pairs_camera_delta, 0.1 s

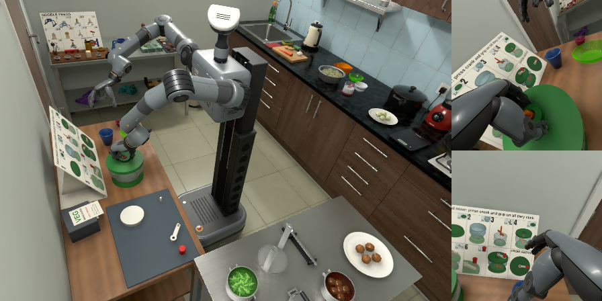R -609 -225 1415, -1 97 23, -97 5 -23, 90, tips 17 -7 124, 28 100 125, 6 100 125, -13 40 66. L -480 35 1330, -14 71 69, 95 29 -11, 40, tips 38 -18 121, 26 -77 125, 6 -72 123, -14 -43 56. Base. Camera 1892, 12 -74 -66

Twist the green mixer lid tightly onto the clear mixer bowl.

R: position x=+0 y=+1 z=-1 grip=+1 thumb thumb_x=+0 thumb_y=-1 thumb_z=+0 index index_x=+0 index_y=+0 index_z=+0 middle middle_x=+0 middle_y=+0 middle_z=+0 ring ring_x=+0 ring_y=+0 ring_z=-1 | L: position x=+0 y=+3 z=+1 rotation rx=-0.2 ry=+0.0 rz=+0.1 grip=+26 thumb thumb_x=-14 thumb_y=+15 thumb_z=+2 index index_x=+1 index_y=-15 index_z=-1 middle middle_x=+0 middle_y=-12 middle_z=+1 ring ring_x=+0 ring_y=+1 ring_z=+5 | base forward=+0 left=+0 turn_left=+0.0
